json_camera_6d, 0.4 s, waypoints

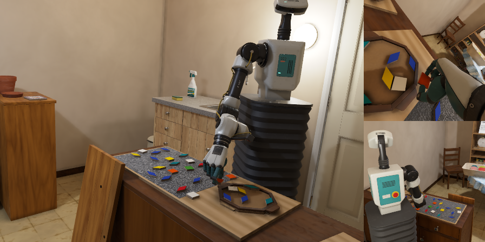R 131 231 1083, -6 98 21, -41 17 -90, 18, tips 18 23 107, 17 68 108, 7 45 63, -10 42 56, -22 42 51. Base. Camera 496, 7 -97 -21
{"arm": {"position": [0.131, 0.231, 1.083], "rotation": [0.910, 0.142, -0.388, -0.409, 0.166, -0.898], "gripper": 0.018, "thumb": [0.018, 0.023, 0.107], "index": [0.017, 0.068, 0.108], "middle": [0.007, 0.045, 0.063], "ring": [-0.010, 0.042, 0.056], "little": [-0.022, 0.042, 0.051]}, "base": [0.000, 0.000, 0.000]}

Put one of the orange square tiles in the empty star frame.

{"arm": {"position": [0.207, 0.254, 1.010], "rotation": [0.733, 0.193, -0.652, -0.676, 0.114, -0.728], "gripper": 0.003, "thumb": [0.018, 0.028, 0.105], "index": [0.018, 0.061, 0.106], "middle": [0.007, 0.044, 0.063], "ring": [-0.011, 0.043, 0.056], "little": [-0.022, 0.042, 0.050]}, "base": [0.000, 0.000, 0.000]}
